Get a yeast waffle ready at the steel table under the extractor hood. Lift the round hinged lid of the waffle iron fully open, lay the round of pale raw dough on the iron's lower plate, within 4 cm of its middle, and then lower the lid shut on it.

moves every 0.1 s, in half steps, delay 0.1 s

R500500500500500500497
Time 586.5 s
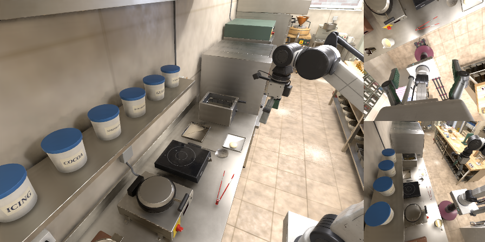C534 R591611422499600500563501578126e663595329

R497506498502498501500
R490514497503494502494
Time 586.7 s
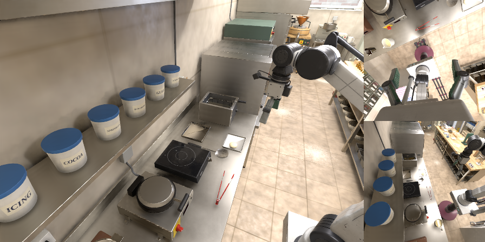C534 R591611422499600500563501578123e662595329

R476532493507484504500
R462552489509476508494
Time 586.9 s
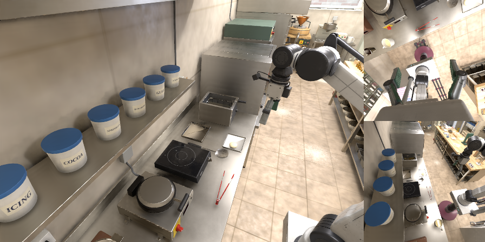C534 R590612422498600501561500579119e663595328

R451572485514466511500
R443586482516462512495
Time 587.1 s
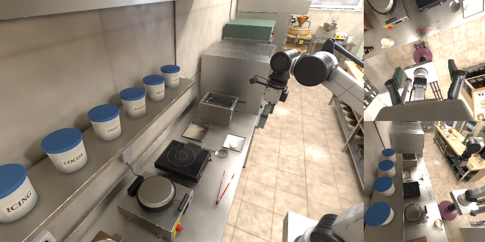C534 R587617421496600504555499583113e665595327

R438592479518458513500
R435594480520456514495
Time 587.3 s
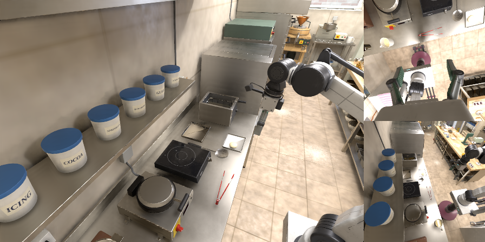C534 R582624420492599508546496589108e668596325

R433594479520456514500
R433592479519456516495
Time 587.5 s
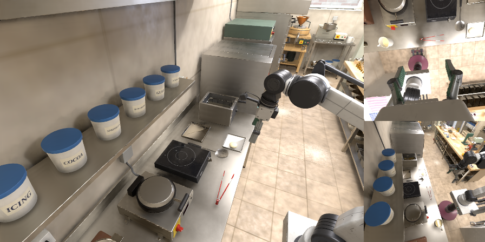C534 R577632418488598512534493594103e672597323

R433594479519456516500
R433594479517456515494
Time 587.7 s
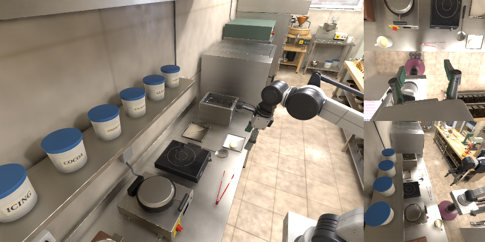C534 R571640416482597516522488597098e675598322

R436594478518456513500
R436592478520456514495
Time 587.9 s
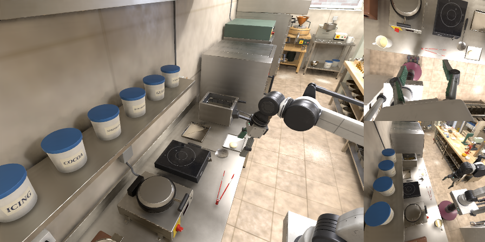C534 R565648415476595518510484598092e678599321

R433594479520456514500
R434594477519456516495
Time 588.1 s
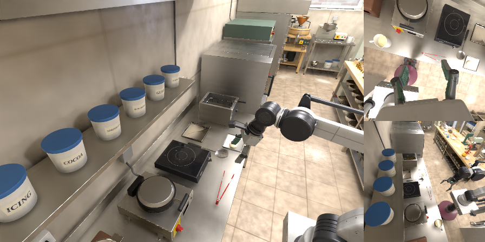C534 R560656413470593520498479598087e680599322

R434594477517456515500
R434592477517456515495
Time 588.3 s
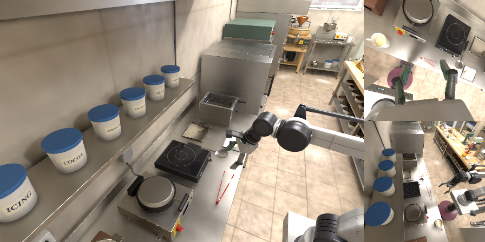C534 R554664411464591521487473595082e680599323

R436592478518456513500
R434592477520456514494
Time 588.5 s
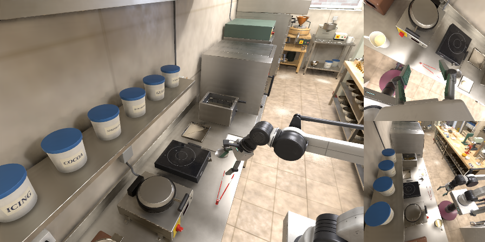C534 R549672409457588520476467592077e680599324

R433594479520456514500
R434592477519456516495
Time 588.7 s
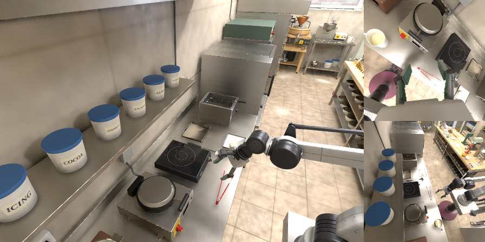C534 R543680407452585520466461586071e678598327

R434592477517456515500
R434592477518456513495
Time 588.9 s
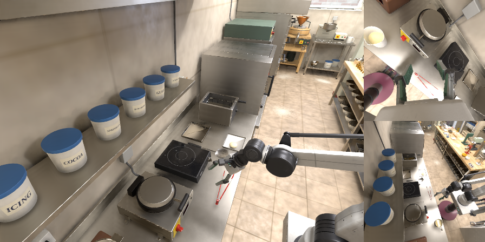C534 R538687405446582518458455578066e674597330

R436594478518456513500
R436594478518456513495
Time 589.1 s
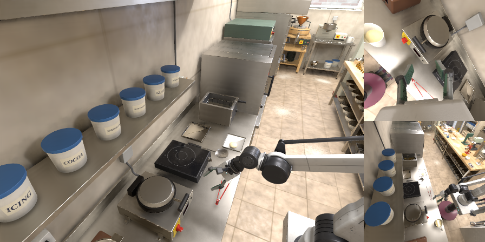C534 R532695404441579515450449570061e669595334

R437594476518456513500
R436592475518456513495
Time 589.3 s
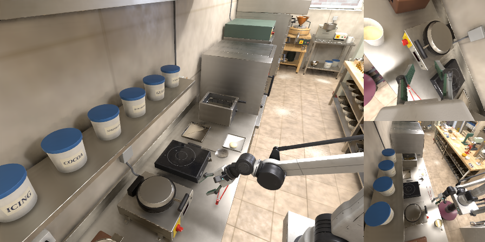C534 R527703402436576511444443560056e661594339

R437590476518458513500
R442584477517460510500
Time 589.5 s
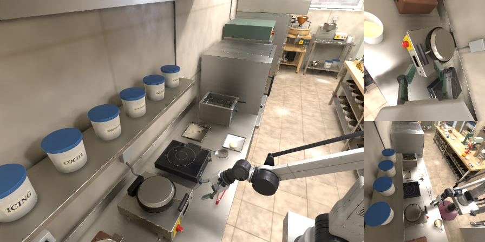C534 R521711400432573507439438550051e651593344

R453570481514466508500
R466552487510476506500
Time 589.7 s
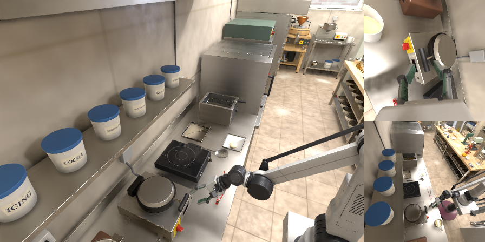C534 R516718398429570503436434539051e641593351

R479532492505484503500
hold
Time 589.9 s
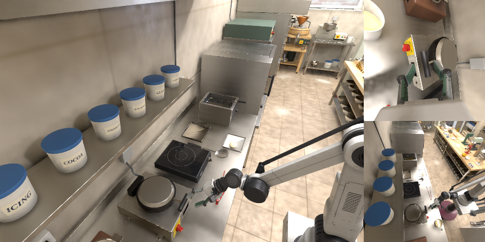C534 R514722397427569500435431533051e633595355

hold
hold
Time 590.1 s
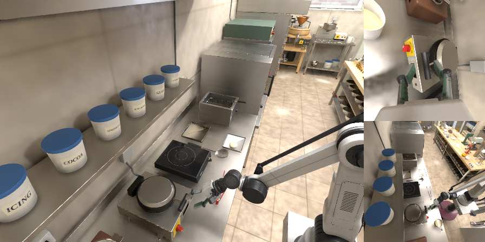C534 R513724396427568499435431531051e630595356

R500500500
R493508500
R484516500500500500496
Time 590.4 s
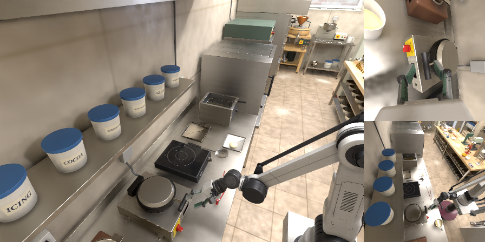C534 R513724396427569498434431531051e630595357

R465534500
R449548500500500500491
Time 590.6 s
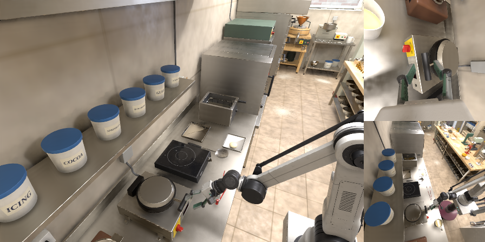C534 R511725396427569498434431531048e628596357

R440558499
R440558499
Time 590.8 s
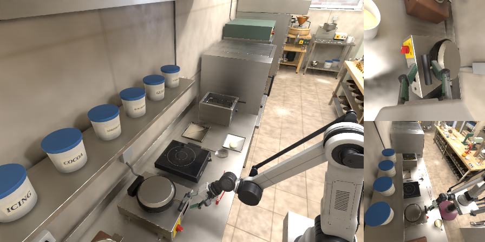C534 R507729396427568498435431531042e623597360

R452548499
R463534499
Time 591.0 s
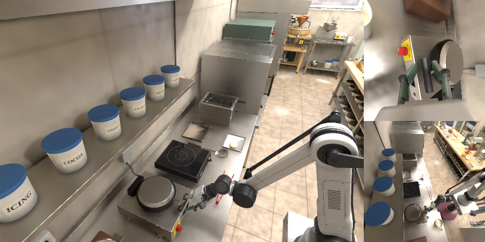C534 R502734396427568498435431531042e615600363

R479520499
R491508499500500500497
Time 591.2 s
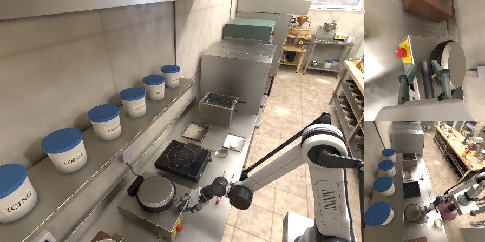C534 R499737396427568498434431531042e610603365

hold
R500500500500500500460
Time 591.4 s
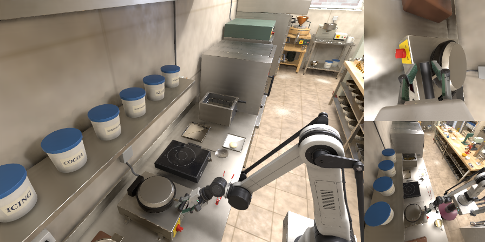C534 R498738396427568498434431531039e608603366

R502500501500500500461
hold
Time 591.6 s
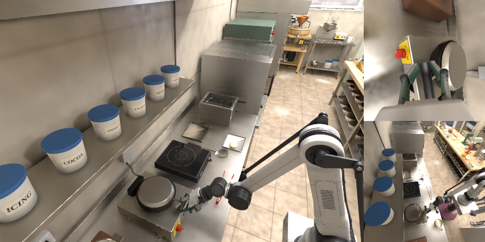C534 R498738396427568498435431531027e608603366

hold
hold
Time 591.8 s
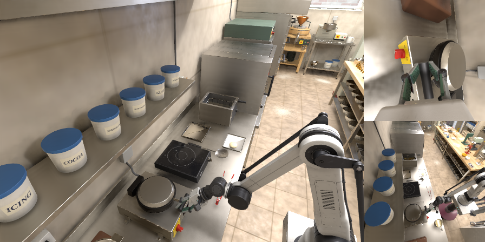C534 R498737396427568498435431531022e608603366

hold
hold
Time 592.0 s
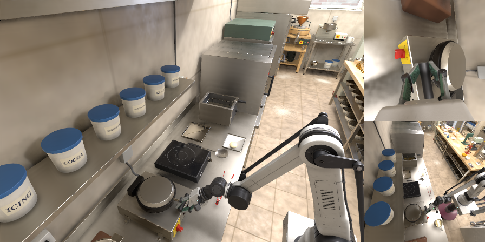C534 R498737396427568498435431531022e608603366

hold
R503492499
R502478501502500501500
R498456503503500507500
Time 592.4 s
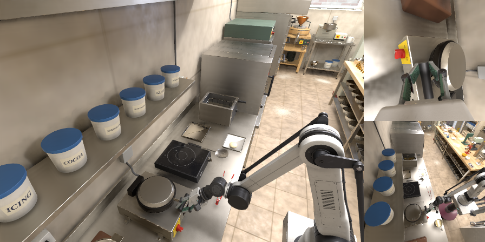C534 R498737396427568498435431531022e608603366

R494430506505500510500
R486406508507500516500
